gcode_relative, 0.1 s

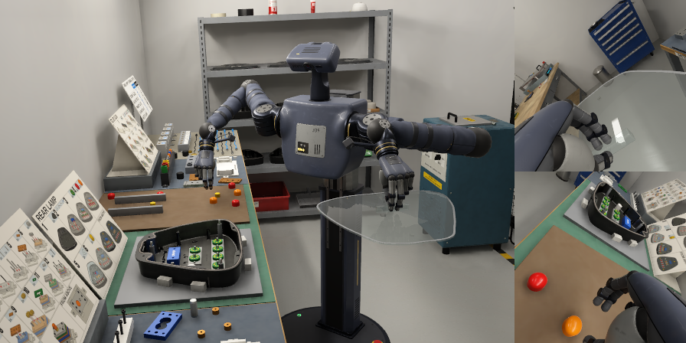R 223 -412 90, 0 1 -100, 85 52 1, 40, tips 15 19 124, 24 74 125, 7 74 125, -10 40 66, -21 39 60. L 429 446 233, 13 14 -98, -68 -71 -19, 7, tips 15 -36 124, 24 -57 125, 6 -58 126, -10 -43 56, -22 -42 51. Base. Camera 1667 955 734, -76 -59 -29, -60 80 -4

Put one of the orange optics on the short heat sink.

T1 G91 G1 X0.0 Y0.0 Z0.0 A0.0 B0.0 C0.0 S40.3
T2 G91 G1 X0.0 Y0.0 Z0.0 A0.0 B0.0 C0.0 S0.0
